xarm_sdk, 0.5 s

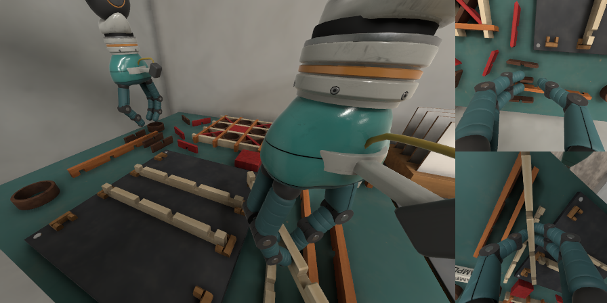R 308 -31 890, -4 5 -100, -36 93 6, 3, tips 0 -11 144, 12 9 146, -12 9 146. L 571 300 921, 7 -1 -100, -97 24 -7, 20, tips 0 19 145, 12 -18 147, -12 -18 147. Base. Head 10 30. Camera 197 15 1058, 85 15 -50, 17 -99 0
right.set_servo_cartesian([307.9, -30.8, 890.4, 176.6, -1.3, -158.7])
right.set_gripper_position(23)
right.move_thumb(0.0, -11.0, 144.2)
right.move_index(11.5, 9.4, 146.1)
right.move_middle(-11.5, 9.5, 146.2)
left.set_servo_cartesian([570.7, 299.9, 920.8, -175.8, 0.6, -103.7])
left.set_gripper_position(137)
left.move_thumb(0.0, 19.0, 145.5)
left.move_index(11.5, -18.5, 146.7)
left.move_middle(-11.5, -18.4, 146.8)
base.move(0.0, 0.0, 0.0)
head.move(9.8, 30.1)

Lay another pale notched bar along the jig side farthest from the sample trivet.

right.set_servo_cartesian([295.4, 96.5, 890.1, 175.4, -0.7, -126.4])
right.set_gripper_position(0)
right.move_thumb(0.0, 18.9, 125.5)
right.move_index(11.5, -14.7, 133.0)
right.move_middle(-11.5, -15.5, 132.2)
left.set_servo_cartesian([570.3, 299.7, 920.5, -175.8, 0.6, -103.7])
left.set_gripper_position(139)
left.move_thumb(0.0, 18.5, 144.9)
left.move_index(11.5, -18.6, 146.3)
left.move_middle(-11.5, -18.6, 146.4)
base.move(0.0, 0.1, 0.0)
